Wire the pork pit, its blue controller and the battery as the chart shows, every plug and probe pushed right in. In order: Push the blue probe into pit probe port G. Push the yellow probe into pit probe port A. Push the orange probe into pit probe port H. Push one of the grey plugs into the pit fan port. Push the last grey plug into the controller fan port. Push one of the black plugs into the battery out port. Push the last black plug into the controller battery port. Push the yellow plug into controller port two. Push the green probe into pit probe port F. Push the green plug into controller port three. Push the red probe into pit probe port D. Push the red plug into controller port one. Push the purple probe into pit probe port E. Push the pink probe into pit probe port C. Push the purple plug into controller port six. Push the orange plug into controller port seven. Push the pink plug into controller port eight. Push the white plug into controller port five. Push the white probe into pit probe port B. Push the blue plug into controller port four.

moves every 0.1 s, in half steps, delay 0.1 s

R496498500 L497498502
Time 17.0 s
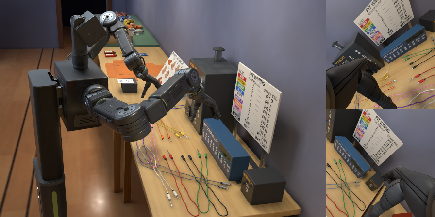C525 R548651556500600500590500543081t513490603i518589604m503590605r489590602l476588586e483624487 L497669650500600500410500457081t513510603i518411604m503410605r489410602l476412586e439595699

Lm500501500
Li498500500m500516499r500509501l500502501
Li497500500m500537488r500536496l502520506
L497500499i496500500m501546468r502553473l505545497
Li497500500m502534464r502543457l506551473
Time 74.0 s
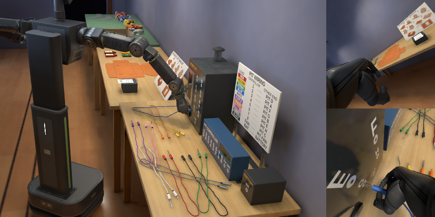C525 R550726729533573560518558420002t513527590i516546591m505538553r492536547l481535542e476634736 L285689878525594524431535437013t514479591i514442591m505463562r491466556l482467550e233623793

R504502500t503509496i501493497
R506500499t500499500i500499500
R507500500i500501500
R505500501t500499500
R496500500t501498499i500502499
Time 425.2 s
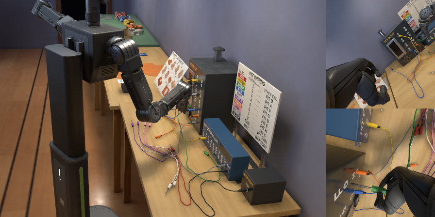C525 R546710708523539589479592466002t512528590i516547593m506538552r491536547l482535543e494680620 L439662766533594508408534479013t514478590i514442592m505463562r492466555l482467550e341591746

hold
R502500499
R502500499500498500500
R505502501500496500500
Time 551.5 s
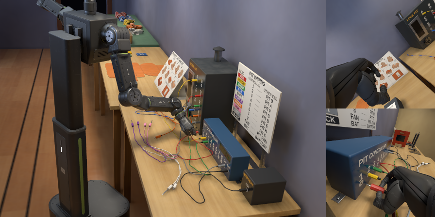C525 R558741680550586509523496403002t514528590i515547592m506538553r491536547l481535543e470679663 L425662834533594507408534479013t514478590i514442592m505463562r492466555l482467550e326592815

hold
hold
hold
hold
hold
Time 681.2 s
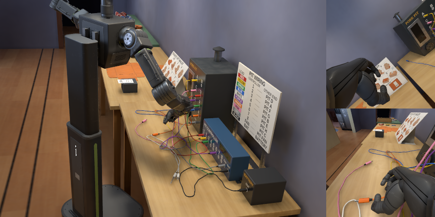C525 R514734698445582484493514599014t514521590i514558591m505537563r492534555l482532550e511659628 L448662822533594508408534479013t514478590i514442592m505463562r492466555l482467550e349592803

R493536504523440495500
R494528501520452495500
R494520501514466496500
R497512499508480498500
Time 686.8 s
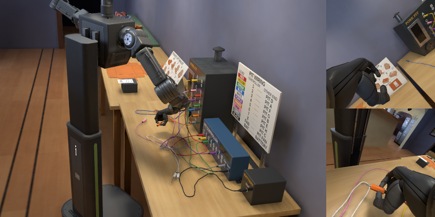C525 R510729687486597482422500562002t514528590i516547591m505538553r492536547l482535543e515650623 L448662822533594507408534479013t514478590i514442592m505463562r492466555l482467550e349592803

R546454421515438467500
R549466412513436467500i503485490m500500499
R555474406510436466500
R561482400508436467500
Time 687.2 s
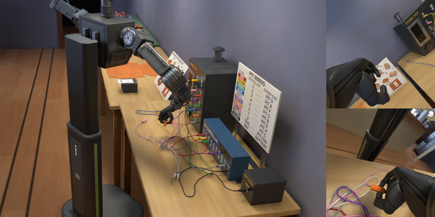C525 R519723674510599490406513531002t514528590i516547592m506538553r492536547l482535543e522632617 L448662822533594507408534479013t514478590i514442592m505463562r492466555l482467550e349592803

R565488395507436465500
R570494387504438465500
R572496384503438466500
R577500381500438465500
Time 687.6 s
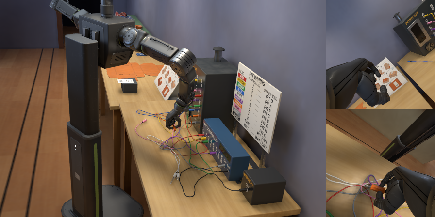C525 R531721656531595501405531498002t513528590i516547592m506538552r492536547l482535543e531611621 L448662822533594508408534479013t514478590i514442592m505463562r492466555l482467550e349592803

R578502378498438466500
R577504376496436467500
R576506374495436468500
R574508380494436466500t504516491
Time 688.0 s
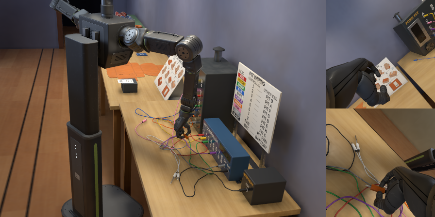C525 R545722637546588514419548465002t513528590i516547592m506538552r492536547l482535543e535601626 L448662822533594507408534479013t514478590i514442592m505463562r492466555l482467550e349592803

R574510387492436467500
R573514404493436469500
R571520424491434470500
R567528452491434470500
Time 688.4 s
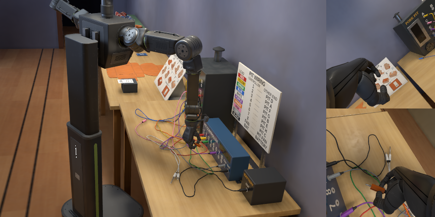C525 R557724621552580530447558438002t514528590i516547591m506538552r492536547l482535543e533603623 L448662822533594508408534479013t514478590i514442592m505463562r492466555l482467550e349592803

R563536476492434472500
R555548502492434472500
R547560520493434474500
R535568530493434476500
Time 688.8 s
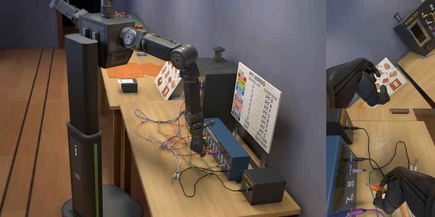C525 R567730619549574547483560422002t515528590i516547591m506538552r492536547l482535543e528613618 L448662822533594508408534479013t514478590i514442592m505463562r492466555l482467550e349592803

R526568531494438478500
R515556524494450483500
R507540515496464486500
R501522509498480492500
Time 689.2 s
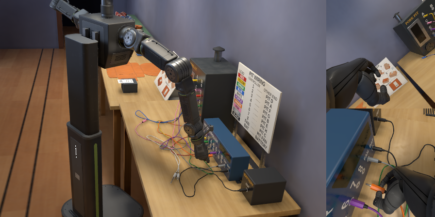C525 R570740624539571558514558420002t515528590i516547591m506538552r492536547l482535543e523626616 L448662822533594508408534479013t514478590i514442592m505463562r492466555l482467550e349592803

hold
Rt503512494i502489493r499500499
R499500503t502507497i501493496
hold
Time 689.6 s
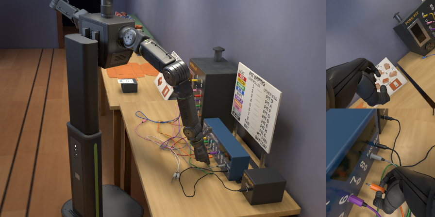C525 R570741624538571559518557420002t516528590i516547592m506538552r491536547l482535543e522628616 L448662822533594508408534479013t514478590i514442592m505463562r492466555l482467550e349592803

hold
hold
hold
hold
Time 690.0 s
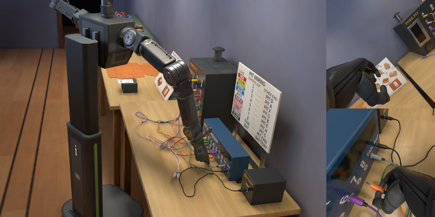C525 R570741624538571559518557420003t516527590i515547592m506538552r491536547l481535543e522628616 L448662822533594508408534479013t514478590i514442592m505463562r492466555l482467550e349592803

hold
hold
hold
R502500499499498503500
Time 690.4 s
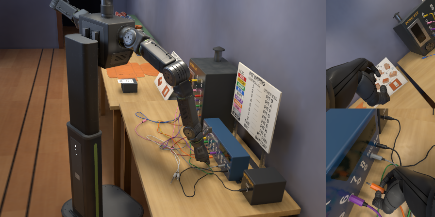C525 R570741624538571559518557420003t516527590i515547592m506538552r491536547l481535543e522628616 L448662822533594508408534479013t514478590i514442592m505463562r492466555l482467550e349592803

R505500501499494505500
R511502503498488508500
R515500502497486511500
R516500500497486511500
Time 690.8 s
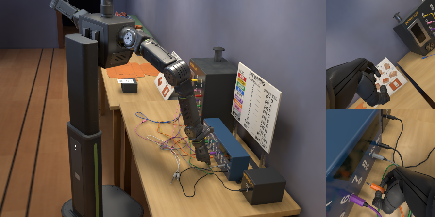C525 R571742625532573560520557420003t516527590i515547592m506538552r491536547l481535543e524628617 L448662822533594508408534479013t514478590i514442592m505463562r492466555l482467550e349592803

R513498499496488509500
R509498499497492507500
hold
hold
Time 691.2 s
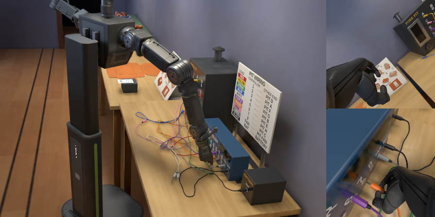C525 R573742625526575561521557421003t516527590i515547592m506538552r491536547l481535543e527628620 L448662822533594508408534479013t514478590i514442592m505463562r492466555l482467550e349592803

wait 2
R497498499
hold
Rt499508496
hold
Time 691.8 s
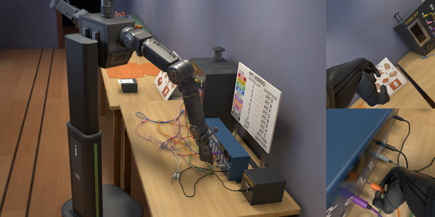C525 R573742625525575561521557421003t516527590i515547592m506538552r491536547l481535543e527628620 L448662822533594508408534479013t514478590i514442592m505463562r492466555l482467550e349592803

hold
hold
hold
R500500500502500499500
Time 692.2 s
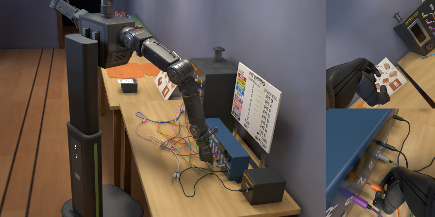C525 R573742625525575561521557421003t515527590i515547592m506538552r491536547l481535543e527628620 L448662822533594508408534479013t514478590i514442592m505463562r492466555l482467550e349592803

R503500501501500497500
R505502501
R507500500501500497500
R508500502
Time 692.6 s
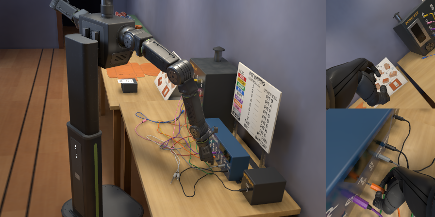C525 R574742625526575561522557421003t515527590i515547592m506538552r491536547l481535543e527629620 L448662822533594508408534479013t514478590i514442592m505463562r492466555l482467550e349592803

R508500502501500497500
R508498502
R505498501
R503498501
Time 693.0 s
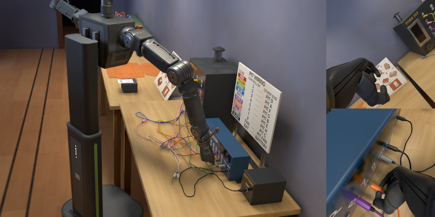C525 R575742625527574561523557421003t515527590i515547592m506538552r491536547l481535543e527629620 L448662822533594508408534479013t514478590i514442592m505463562r492466555l482467550e349592803

hold
Ri502492495
Rt501510495i502490494
Rt501512494i502489493
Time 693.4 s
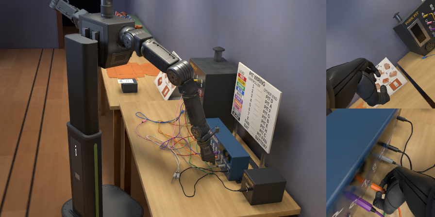C525 R576742625527574561523557421003t515527590i516547591m506538552r491536547l481535543e527629620 L448662822533594508408534479013t514478590i514442592m505463562r492466555l482467550e349592803

Rt501513493i501487492
Rt502515492i502486491
Rt502516491i502485490
R502498503492500498500
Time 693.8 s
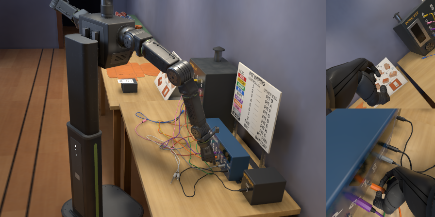C525 R576742625527574561522557421002t515528590i516547591m506538552r491536547l481535543e527629620 L448662822533594508408534479013t514478590i514442592m505463562r492466555l482467550e349592803

R505496504478500495500t501512494i502489494
R505494504464500491500t500507497i501493497
R505492501454500490500t501509497i502491496
R505496501468500494500t501510495i502489494
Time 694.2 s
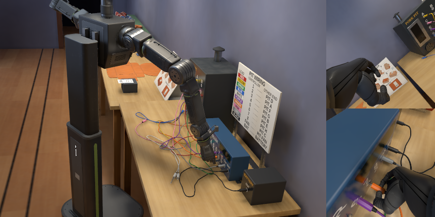C525 R576742626530580552524546415003t515528590i516548592m506538552r491536547l481535543e530627624 L448662822533594508408534479013t514478590i514442592m505463562r492466555l482467550e349592803

R505498501496500500500t502512494i502487493
R505500501524500504500t501514493i501486491
R504500500540500508500t502515492i504485491
R505502501547500511500t502516491i503485490
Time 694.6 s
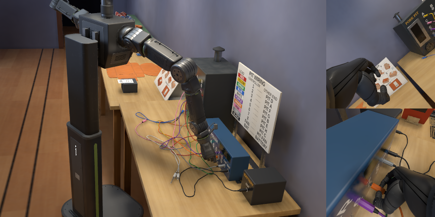C525 R577742626530581550524545414002t515528590i515547591m506538552r491536547l481535543e530628623 L448662822533594508408534479013t514478590i514442592m505463562r492466555l482467550e349592803

R504502500548500513500
R506502499547500511500
R508500498547500511500
hold
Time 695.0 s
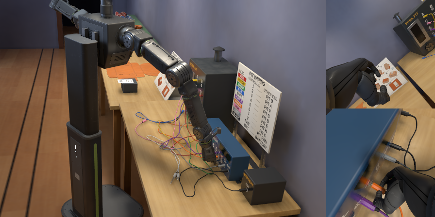C525 R577742627525567570520567429002t515528589i516547591m506538552r491536547l481535543e524634620 L447662822533594508408534479013t514478590i514442592m505463562r492466555l482467550e349592803

R509498499503500501500
R510498501475500494500
R509498504459498490500
R521492520460500484500
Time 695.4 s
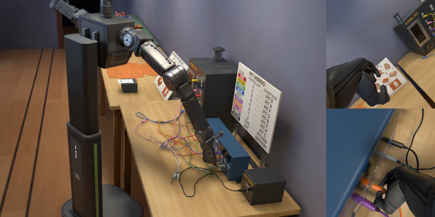C525 R577742627524566571519568430002t514528589i516547591m506538552r491536547l481535543e525633620 L447662822533594508408534479013t514478590i514442592m505463562r492466555l482467550e349592803

R511492510456500485500
R503494498452500487500t503514493
R500494488447500490500
R504494488451500492500
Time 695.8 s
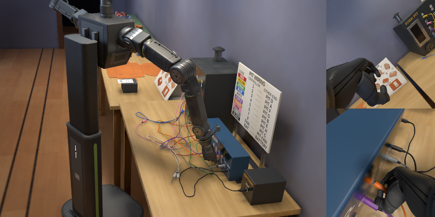C525 R578742627530579554524548416000t514531587i516548592m506538552r491536547l481535543e534627628 L448662821533594508408534479013t514478590i514442592m505463562r492466555l482467550e349592803

hold
Rt502513494i503482488
hold
hold
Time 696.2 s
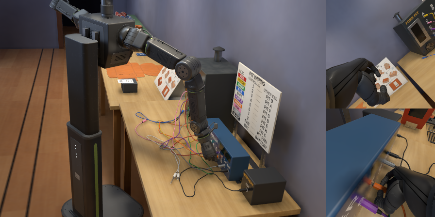C525 R578742626532586540525533409000t514531588i516548593m506538552r491536547l481535543e536627631 L448662822533594508408534479013t514478590i514442592m505463562r492466555l482467550e349592803

hold
R503498498502500499500
R504498500515500502500
R507500500529500506500
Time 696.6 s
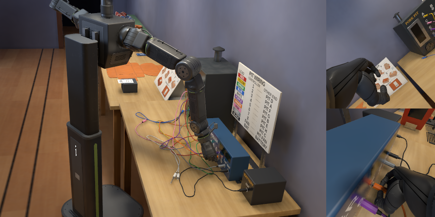C525 R578742626532586540525533409000t513530588i516548593m506538552r491536547l481535543e536627631 L448662822533594508408534479013t514478590i514442592m505463562r492466555l482467550e349592803

R505500501541500510500
R494506490542496515500
R482512478540496520500
R510498494544500511500
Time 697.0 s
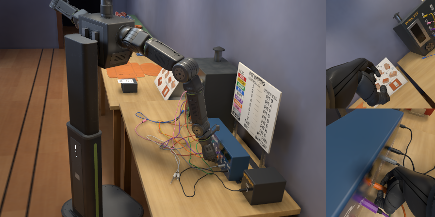C525 R578743627527577558523553418000t514530588i516547592m506538552r491536547l481535543e530630625 L448662822533594508408534479013t514478590i514442592m505463562r492466555l482467550e349592803

R521488496535502504500t503514494i503485489
R523480495525504499500t503516493i503487491
hold
R517490497t504517490i503485488
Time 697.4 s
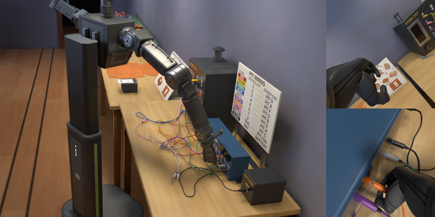C525 R578743628524567571520568429000t512532590i516543592m505539550r491536546l481535543e524635620 L447662822533594508408534479013t514478590i514442592m505463562r492466555l482467550e349592803

hold
hold
R506498499t505515491i503486488m500499502r500500501l500500501
R509494495t503506496i501496494m500499504l500500502
